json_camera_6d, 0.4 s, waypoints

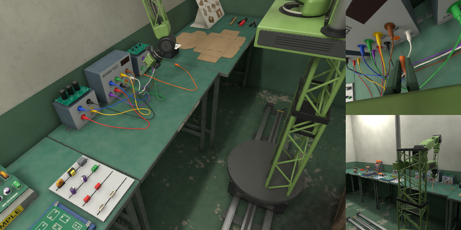R -178 -235 1334, -62 58 53, 46 -27 84, 11. Base. Camera 790, -5 -75 -65
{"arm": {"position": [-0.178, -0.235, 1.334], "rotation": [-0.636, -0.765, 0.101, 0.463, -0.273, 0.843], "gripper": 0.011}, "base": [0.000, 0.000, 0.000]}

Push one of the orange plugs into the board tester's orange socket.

{"arm": {"position": [-0.201, -0.224, 1.350], "rotation": [-0.592, -0.784, 0.184, 0.439, -0.122, 0.890], "gripper": 0.000}, "base": [0.000, 0.000, 0.000]}
